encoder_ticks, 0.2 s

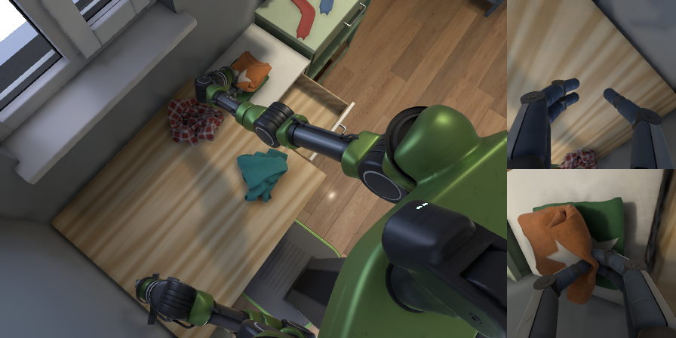R joints 4 44 25 -68 -76 -72, 678 -425 771, 1 -42 -91, -1 91 -42, 0, tips 0 -7 142, 12 7 145, -12 9 145. L joints 14 -23 143 -11 -74 -162, 372 309 912, 14 1 -99, 84 53 12, 35, tips 0 26 145, 12 -26 147, -12 -26 147. Torso joints 604. Base. Camera 210 106 1918, 15 -24 -96, -79 -61 3
2098,2548,2334,1272,1178,1224,0,0,-7,142,12,7,145,-12,9,145,2206,1788,3674,1925,1207,208,35,0,26,145,12,-26,147,-12,-26,147,604,0,0,2048

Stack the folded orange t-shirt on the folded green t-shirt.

2099,2557,2311,1279,1188,1234,0,0,10,132,12,-7,137,-12,-7,138,2206,1788,3674,1925,1207,208,35,0,27,145,12,-27,147,-12,-27,147,604,0,0,2048
